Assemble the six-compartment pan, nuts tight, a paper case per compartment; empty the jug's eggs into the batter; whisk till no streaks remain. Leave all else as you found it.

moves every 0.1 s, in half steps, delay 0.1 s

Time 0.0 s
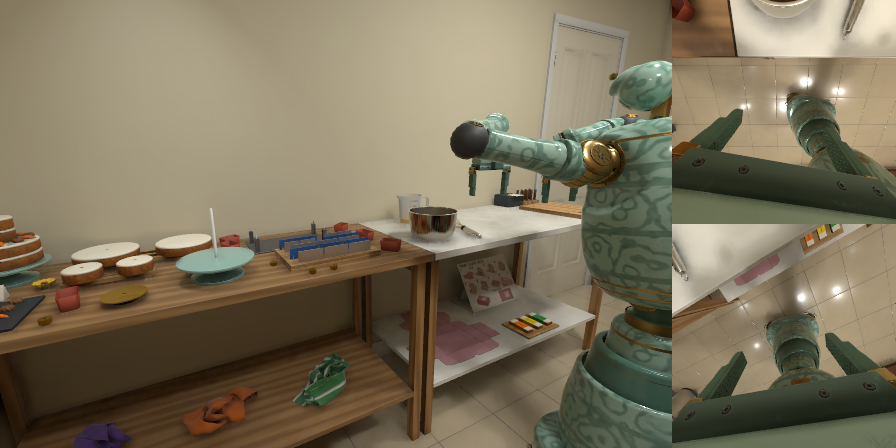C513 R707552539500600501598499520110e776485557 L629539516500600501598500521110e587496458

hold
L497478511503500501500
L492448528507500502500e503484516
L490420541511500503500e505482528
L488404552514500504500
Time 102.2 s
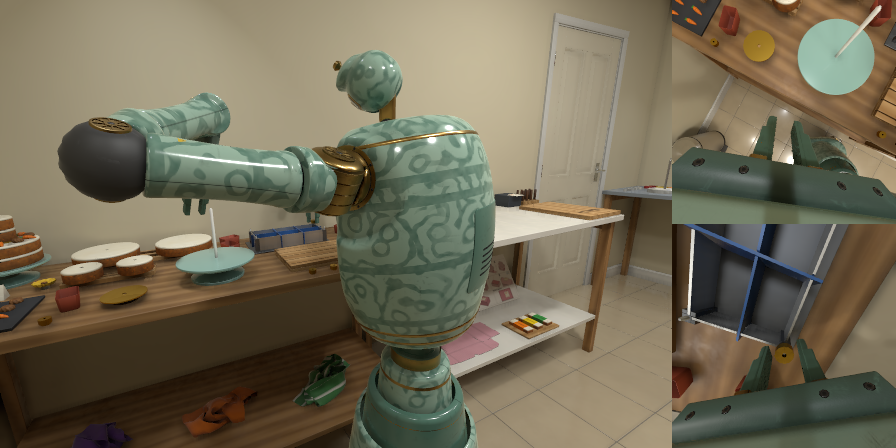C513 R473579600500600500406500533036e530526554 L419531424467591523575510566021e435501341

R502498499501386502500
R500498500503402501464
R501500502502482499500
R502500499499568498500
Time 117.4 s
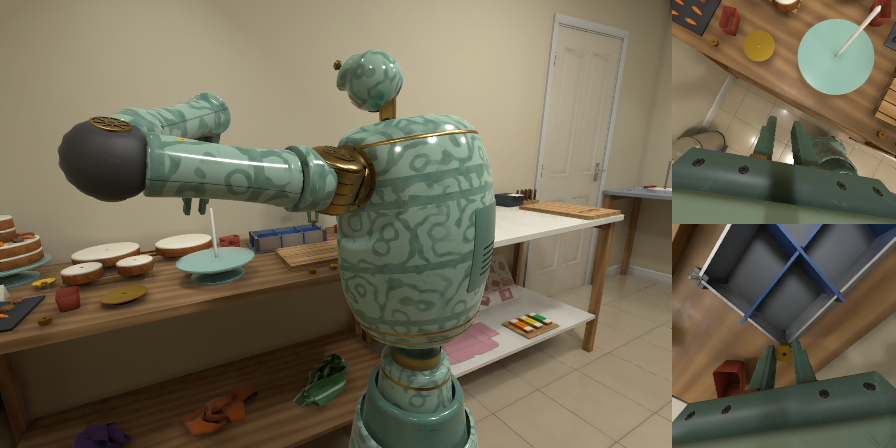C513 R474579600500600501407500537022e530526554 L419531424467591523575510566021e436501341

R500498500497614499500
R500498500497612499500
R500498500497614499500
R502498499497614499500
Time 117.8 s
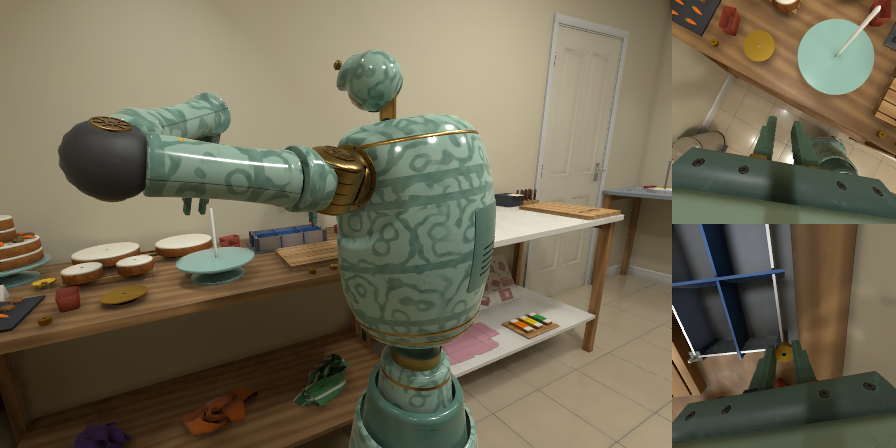C513 R473579600500600501467499594022e529525554 L419531424467591523575510566021e435501341

R502498499497612499500e503492503
R502498499497610499500
R502498499497614499500
R502498499498614501500
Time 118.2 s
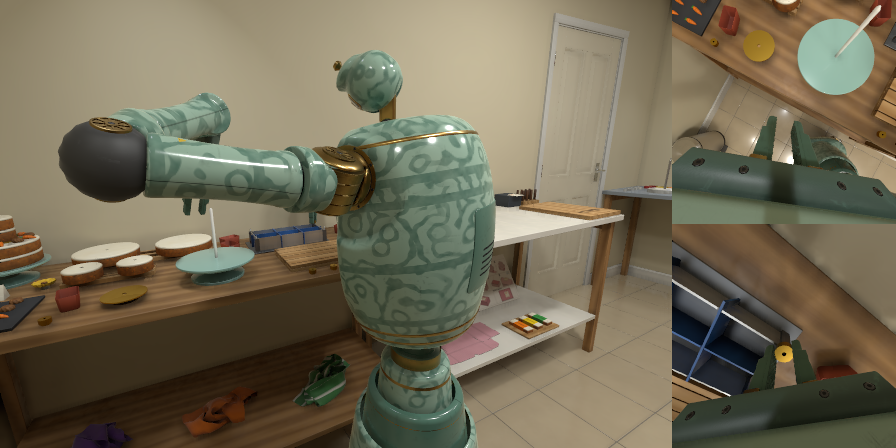C513 R473579600500600501549499587023e530524555 L419531424467591523575510566021e435502341

R502498499498616501500
R502498499498616501500
R500498500498616501500
R500498500498614501500
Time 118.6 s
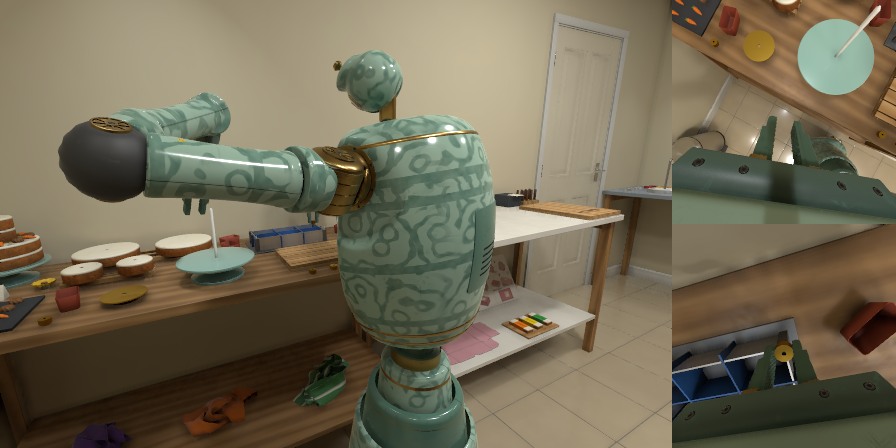C513 R474579600500600501598499520024e530524555 L419531424467591523575510566021e435502341

R502498499498614501500
R502498499498606501500e503490503
R502498499498568501500
hold
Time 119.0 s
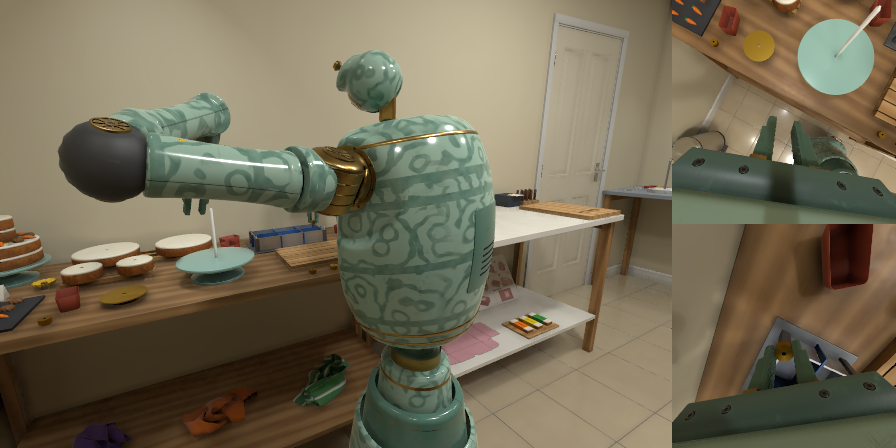C513 R474579600500600500584500445023e530523555 L419531424467591523575510566021e435501341

R500498500500506500500
hold
hold
R502498499500530500500
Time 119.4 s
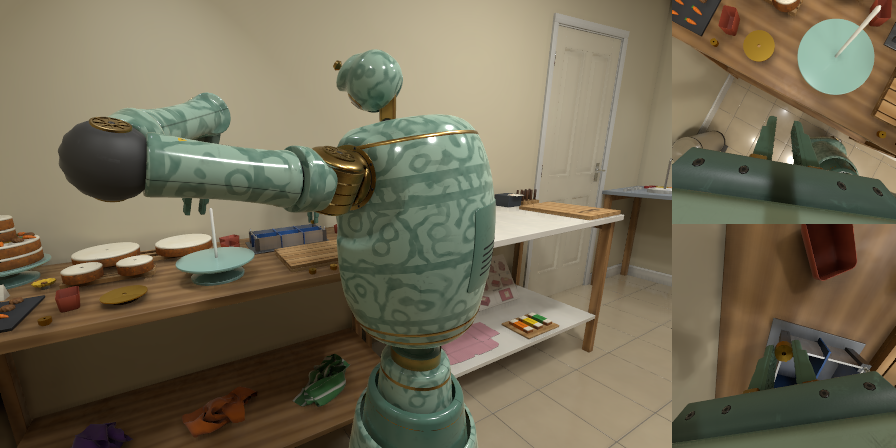C513 R474579600500600500581500442023e530523555 L419531424467591523575510566021e435501341

R502498499500556500500
R502498499500542500500
R500498500500516500500
hold
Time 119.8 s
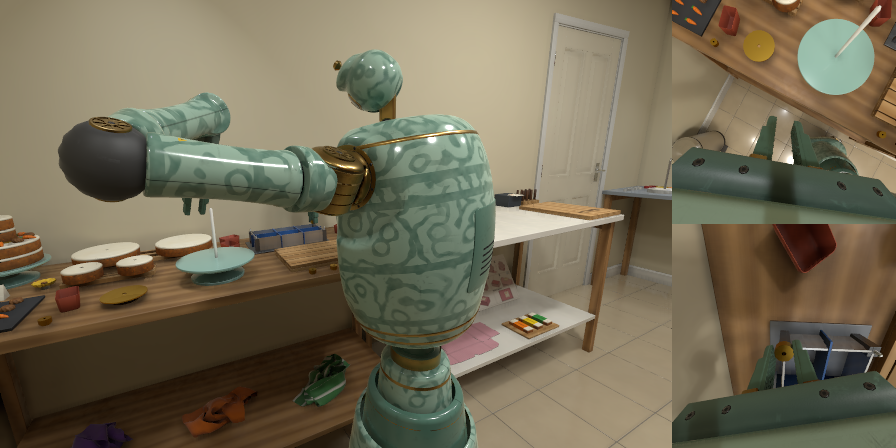C513 R474579600500600500564500423024e530523555 L419531424467591523575510566021e435501341

hold
R502498499500502500516
hold
hold
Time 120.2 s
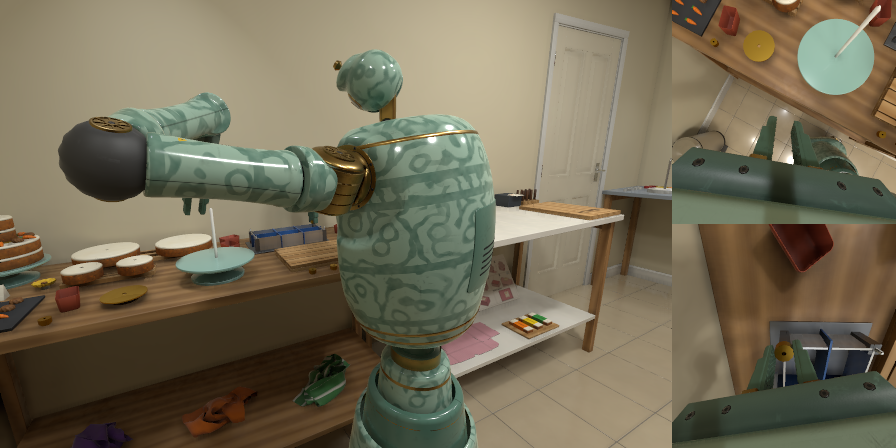C513 R474579600500600500563500422040e531523555 L419531424467591523575510566021e435501341

hold
R500496500500496500500
R500486500500476500500
R499474498501452502500
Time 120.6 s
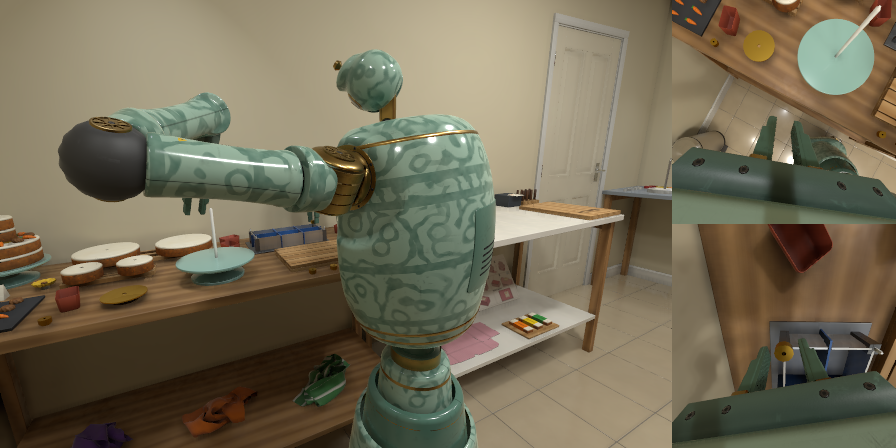C513 R474579600500600500565500424040e530522555 L419531424467591523575510566021e435501341

R501460497501428502500
R501450497500410500500
R501448491502400499500
R501452478503396501503
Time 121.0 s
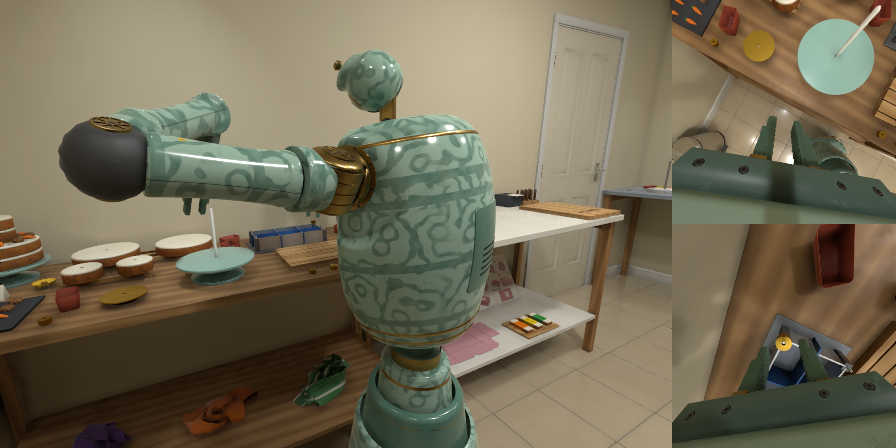C513 R474569600500600500596500473040e532519556 L419531424467591523575510566021e435501341

R508474447500404500500
R511498412500416500500e561520524
R513508393500418500500
R514512382499416498500
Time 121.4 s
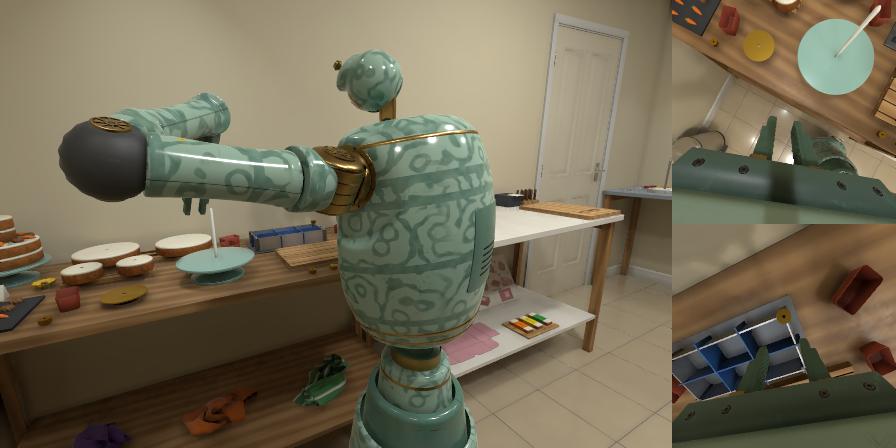C513 R475565586499600501591500542043e543522561 L419531424467591523575510566021e435501341

R513514380499416498500
R511514380497414499500
R511512380497414499500
R513512380497414499500
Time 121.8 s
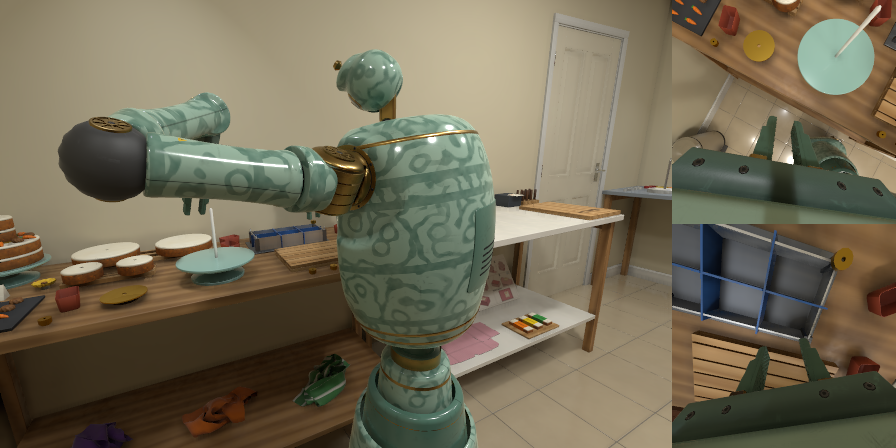C513 R477568560500600501546499589043e548527561 L419531424467591523575510566021e435501341

R513512380497416499500
R511512380497414499500e477530487
R513514380499414498500
R511514380500416500500
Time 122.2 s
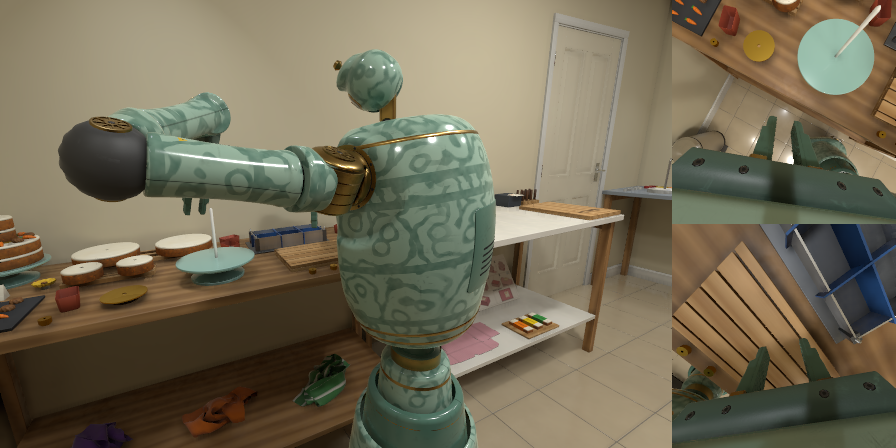C513 R479570534500600501481499598043e544532559 L419531424467591523575510566021e435501341

R511512380498416501500
R512512378497414499500e445532468
R513512380499414498500e438534459
R512512382500414500500e436530454
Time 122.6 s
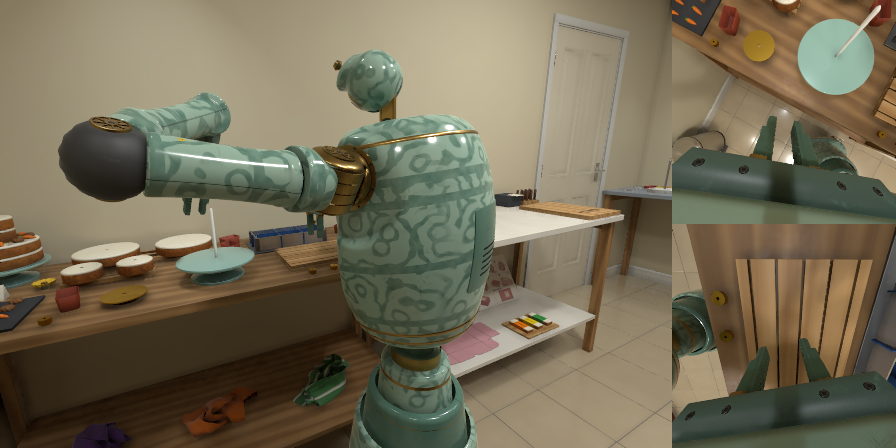C513 R482573508500600501426500567043e532539552 L419531424467591523575510566021e435502341

R512512389498420501500e439516455
R511516399498428501500
R507532432500450500500
R504550467500476500500
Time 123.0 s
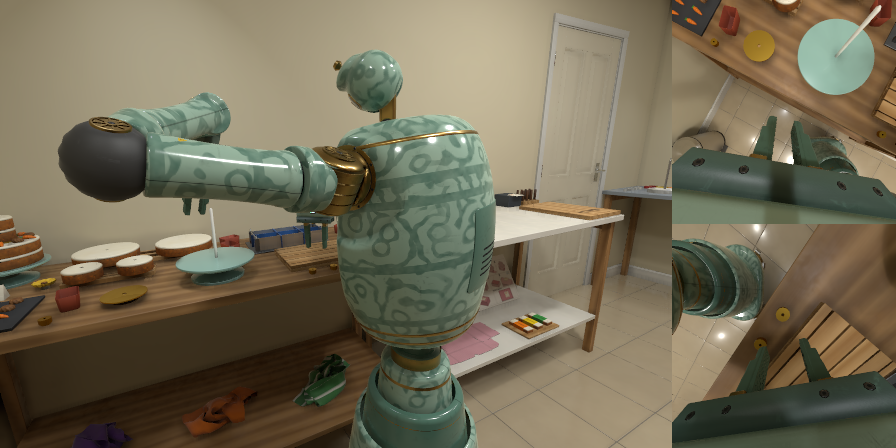C513 R484577485500600501401500515043e521544542 L419531424467591523575510566021e435502341

R503538489498492501500
R501514497
hold
hold
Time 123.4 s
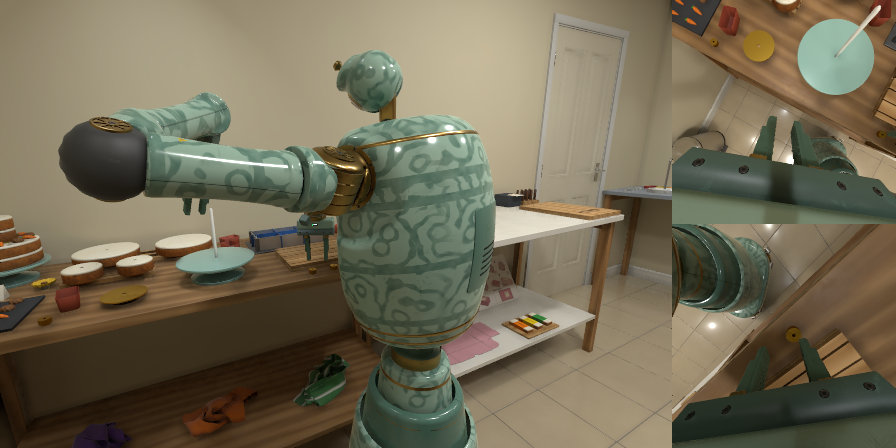C513 R484583483500600500400500508043e522549540 L419531424467591523575510566021e435502341

hold
hold
R502500499
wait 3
R486522496
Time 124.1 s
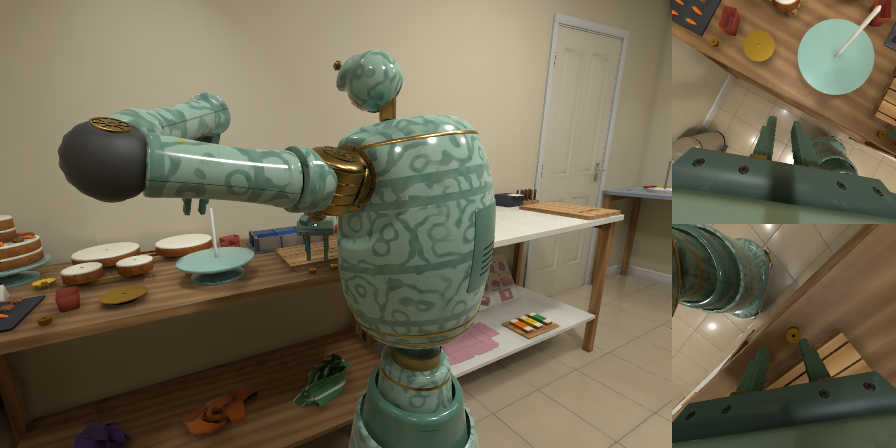C513 R484583483500600500400500508043e522549540 L419531424467591523575510566021e435502341

R474546492
R481552494499500498500e506534479
R491544497
R497526499
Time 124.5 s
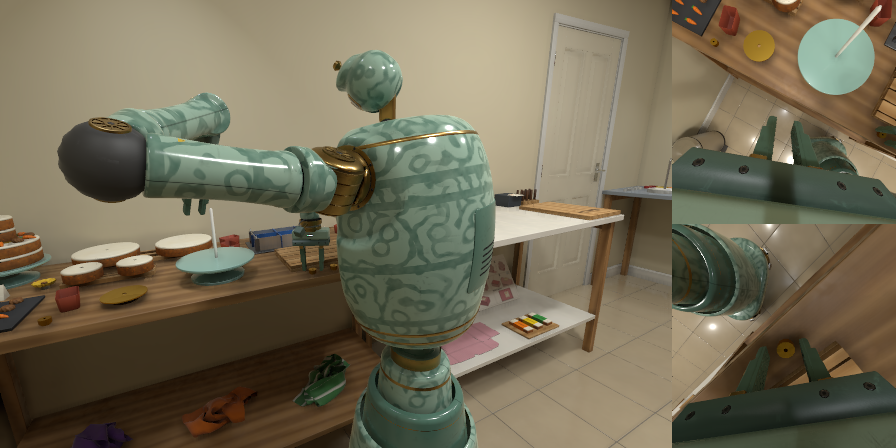C513 R480594482501600500400501508043e524556536 L419532424467591523575510566021e435502341

R500508500501500502500
hold
R500502500500500500460
R500500500500500500460
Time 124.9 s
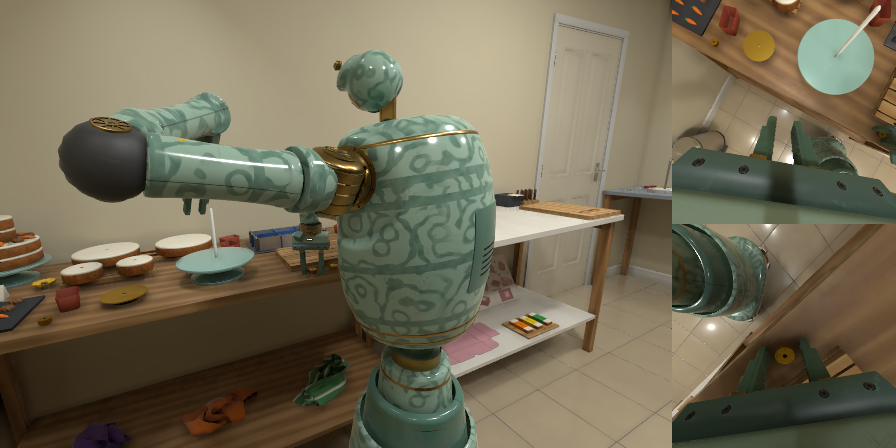C513 R480594482500600500400500508029e524557535 L419531424467591523575510566021e435502341

R502500499500500500471
hold
hold
hold
R502472499
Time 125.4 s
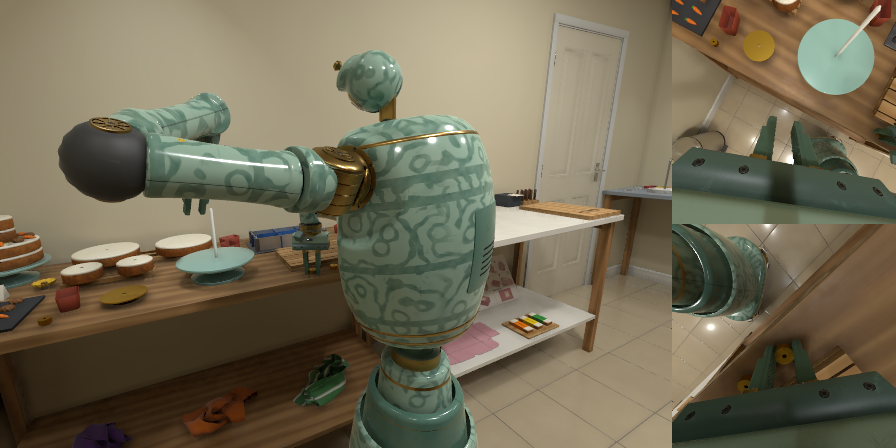C513 R480594482500600500400500509023e524557535 L419531424467591523575510566021e435502341

R502440499
R500418500
R500412500e466422518
R502422499e474432511
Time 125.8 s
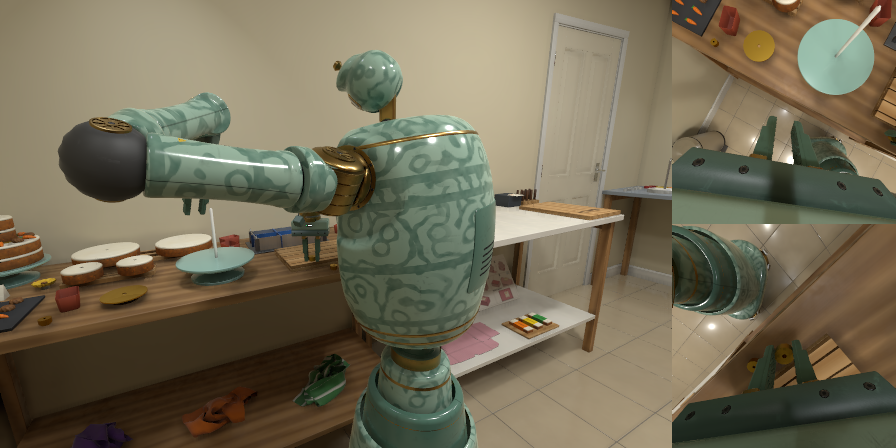C513 R480579482500600500400500509023e517542540 L419531424467591523575510566021e435502341

R502442499
R502468499
hold
hold
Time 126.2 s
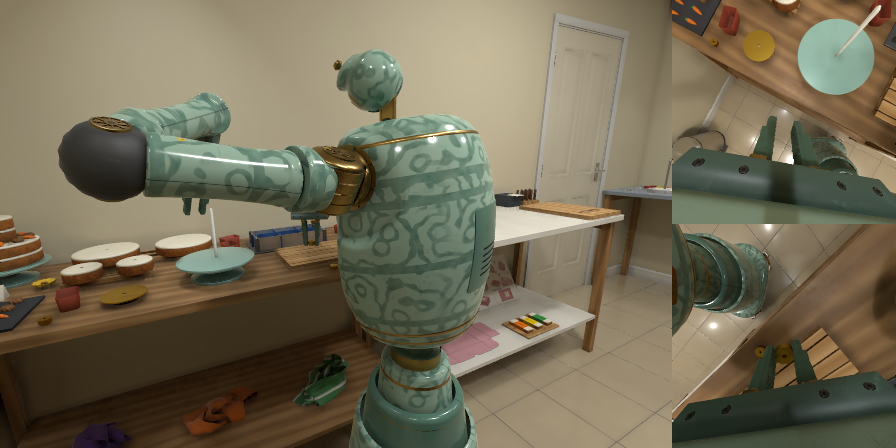C513 R480571482500600500400500509023e515535541 L419532424467591523575510566021e435501341

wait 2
B500501497
R500498500 B501502487
B502504472
B503507458
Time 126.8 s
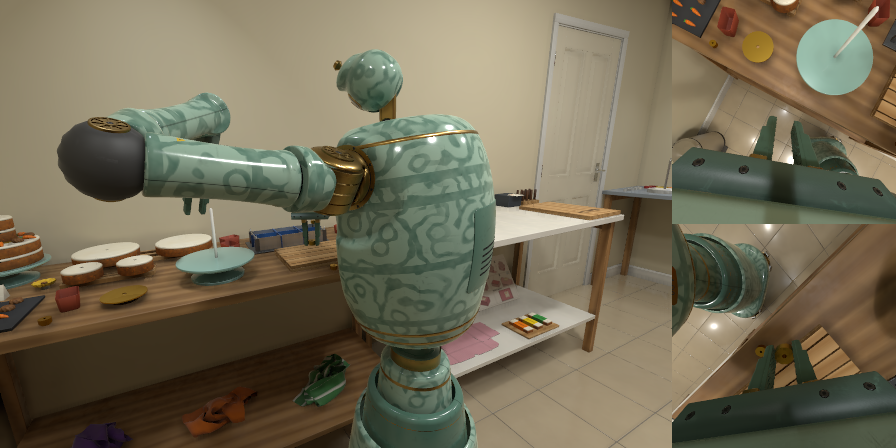C513 R481571483500600500401500511023e519535542 L418531427468591524576510564021e431501346

R500500500 B504509447
B505510438
B506510431
B506511428
